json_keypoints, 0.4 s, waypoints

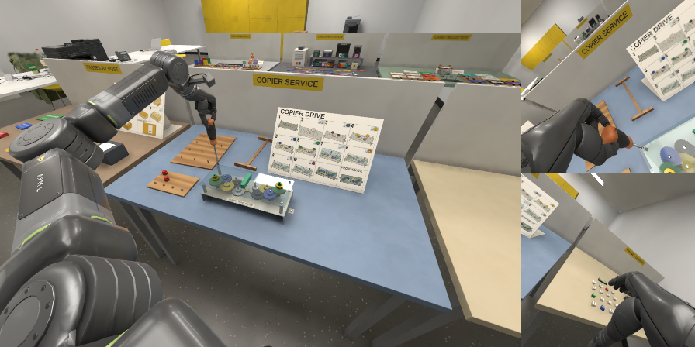R 405 -411 223, 42 2 -91, 91 5 42, 96, tips 15 -12 123, 21 106 124, 4 106 125, -13 107 122, -28 104 102. L 488 596 289, 0 0 -100, -95 -30 0, 12, tips 15 -26 124, 16 -61 125, 7 -45 62, -11 -43 56, -22 -42 51. Base. Head 37 38. Camera 80 53 589, 60 47 -64, 60 -80 -3
{"right": {"points": [354.5, -413.5, 331.7, 352.5, -413.6, 198.4, 457.6, -408.4, 247.3], "thumb": [15.0, -12.1, 123.1], "index": [21.1, 105.7, 124.2], "middle": [4.0, 106.3, 125.3], "ring": [-12.5, 106.7, 121.6], "little": [-28.2, 104.4, 102.2]}, "left": {"points": [487.9, 596.0, 409.1, 472.3, 591.2, 289.2, 502.7, 600.7, 289.1], "thumb": [15.1, -26.1, 124.1], "index": [15.6, -61.0, 124.9], "middle": [6.8, -44.9, 62.3], "ring": [-10.6, -43.0, 55.7], "little": [-22.4, -42.2, 50.8]}, "base": [0.0, 0.0, 0.000], "head": [0.645, 0.662]}

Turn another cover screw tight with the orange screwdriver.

{"right": {"points": [354.6, -413.2, 331.7, 352.7, -413.4, 198.4, 457.7, -408.1, 247.3], "thumb": [14.9, -12.0, 123.1], "ring": [-12.6, 106.7, 121.6]}, "left": {"points": [486.9, 598.3, 411.5, 478.3, 592.7, 291.5, 495.4, 603.2, 291.5], "thumb": [16.2, -35.9, 122.3], "index": [17.1, -51.4, 121.9], "middle": [6.8, -45.0, 62.3], "ring": [-10.8, -43.1, 55.4], "little": [-22.0, -42.2, 50.9]}, "base": [0.1, 0.0, 0.000]}
